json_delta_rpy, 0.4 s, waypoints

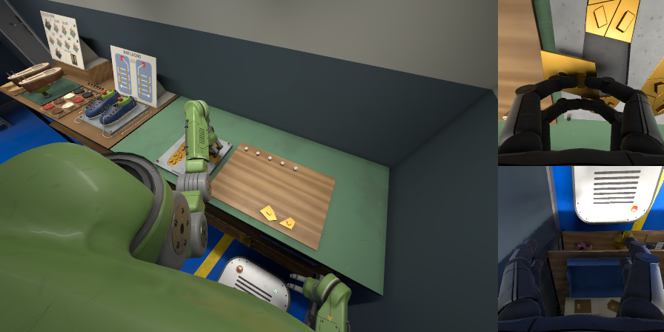R 189 -187 686, 0 0 -100, 0 100 0, 126, tips 18 -74 147, 18 74 147, -18 74 147, -18 -74 147. L 508 453 875, 5 -5 -100, 2 100 -5, 6, tips 19 12 130, 18 -11 131, -18 -5 129, -18 5 129. Base. Head 27 54. Camera 97 35 1535, 52 26 -81, 46 -89 0

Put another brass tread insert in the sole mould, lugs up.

{"right": {"position": {"x": 0.0, "y": 0.2, "z": 0.0}, "index": {"index_x": 0.0, "index_y": -0.1, "index_z": 0.0}, "middle": {"middle_x": 0.0, "middle_y": -0.1, "middle_z": 0.0}, "ring": {"ring_x": 0.0, "ring_y": 0.1, "ring_z": 0.0}}, "left": {"position": {"x": -13.9, "y": 54.6, "z": -6.3}, "rotation": {"roll": 0.1, "pitch": 0.3, "yaw": -1.0}, "grip": 0.00, "thumb": {"thumb_x": -0.1, "thumb_y": -13.6, "thumb_z": -9.0}, "index": {"index_x": 0.0, "index_y": 20.8, "index_z": -14.4}, "middle": {"middle_x": 0.0, "middle_y": 19.1, "middle_z": -14.0}, "ring": {"ring_x": 0.0, "ring_y": -18.7, "ring_z": -13.0}}, "base": {"forward": 0.0, "left": -0.1, "turn_left": 0.0}}
